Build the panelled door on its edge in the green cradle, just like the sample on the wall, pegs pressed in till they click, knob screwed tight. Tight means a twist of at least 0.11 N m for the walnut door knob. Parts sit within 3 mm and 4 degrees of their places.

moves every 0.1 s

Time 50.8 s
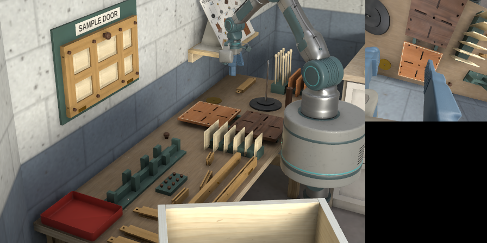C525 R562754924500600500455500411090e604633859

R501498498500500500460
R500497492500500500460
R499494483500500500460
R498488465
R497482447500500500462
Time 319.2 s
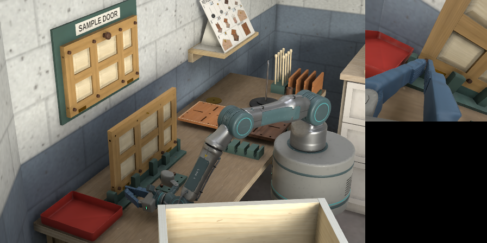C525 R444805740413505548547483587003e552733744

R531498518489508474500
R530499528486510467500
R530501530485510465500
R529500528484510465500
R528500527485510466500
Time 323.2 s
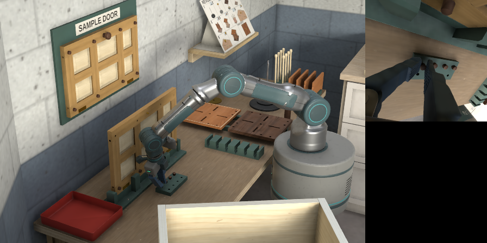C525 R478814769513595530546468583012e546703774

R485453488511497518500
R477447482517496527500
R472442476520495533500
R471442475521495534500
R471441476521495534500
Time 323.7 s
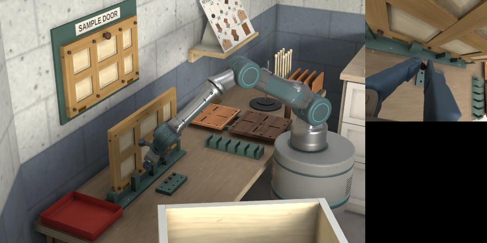C525 R465786759466575557557468576012e558690762

R472440476521494535500
R472438474521494535500
R473438473521495535500
R474438473522495535500
R475441475521495534500
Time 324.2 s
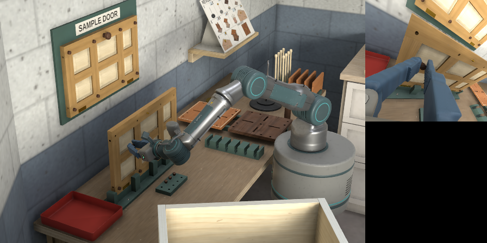C525 R450755745431519570567478571012e563695749

R477458484516496525500
R480477496509497515500
R485491504505498508500
R490498505
R496500503
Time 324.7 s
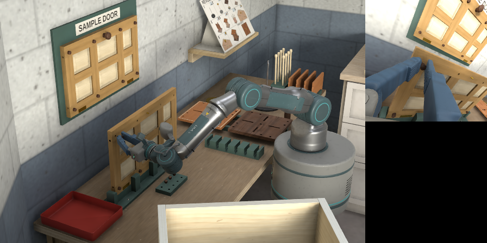C525 R441747744427496569568483571012e558705747

hold
hold
hold
R501499501
hold
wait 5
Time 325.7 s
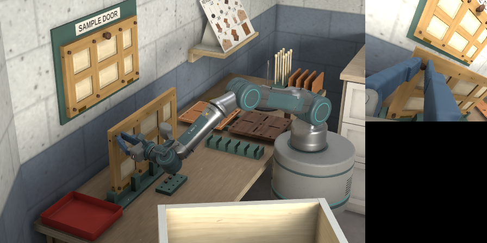C525 R441747744427496569568483571012e558706747

R499497501501498502500
R496496502502497503500
R495497503502498503500
R495498504
R494498504
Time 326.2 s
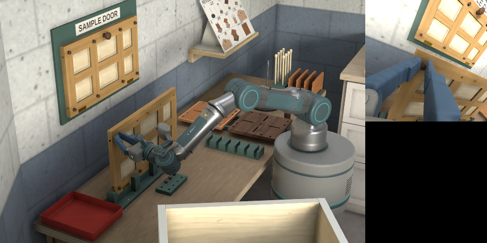C525 R439747745426492567567484573012e557707748

R493498505
R492498506
R492498506
R492498506
R494498505
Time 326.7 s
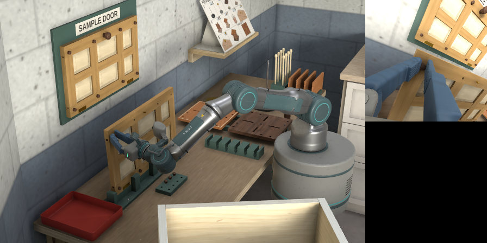C525 R434746747426492567567484573012e554710750

R496498504
hold
hold
R502499501500500500510
R504499500500500500505
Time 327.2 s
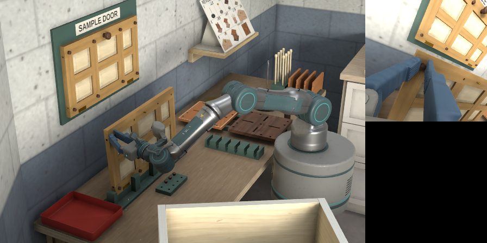C525 R434746747426492567567484572019e554710750

hold
R502498500
hold
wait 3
R506498499
R510498498
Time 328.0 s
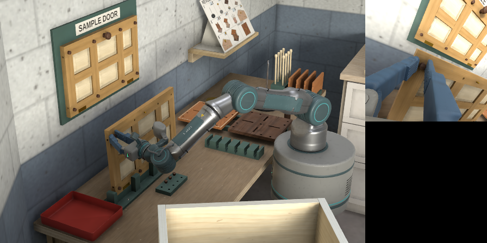C525 R435747747426492567567484573017e555709749

R514498495
R516498493
R517498493
R515498493500499500488
R509499493499494498500
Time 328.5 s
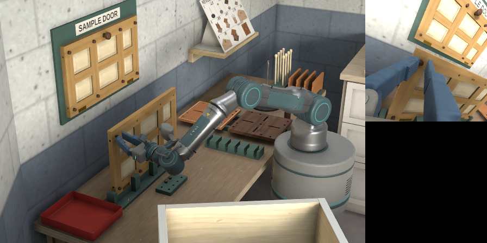C525 R442747743424492565565483574017e558704748

R502499493498489497500
R499499494497486496500
R497500494497485495500
R495499497498490496500
R493499502499496498500
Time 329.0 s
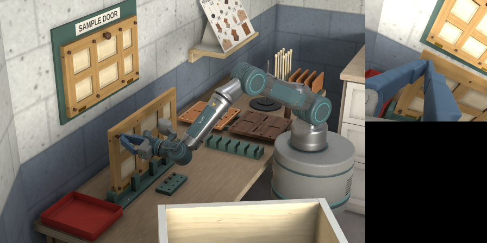C525 R440747740412500548547483586001e562693752

R491499505
R491498507
R491498507
R492498506
R493498505
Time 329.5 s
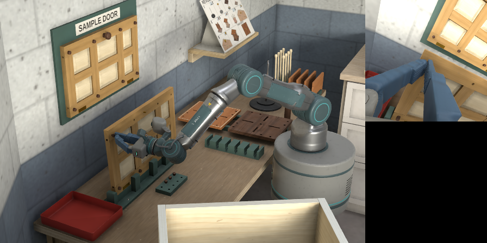C525 R435747743412500548547483587001e560695754

R493498505
R492498506
R492498506
R493498506
hold
hold
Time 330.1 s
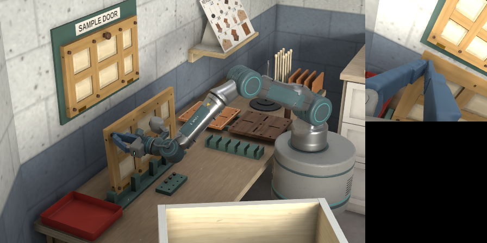C525 R433747744412500548547483587001e558696754

hold
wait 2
R500498502
R504498500
R509498498
R514498495
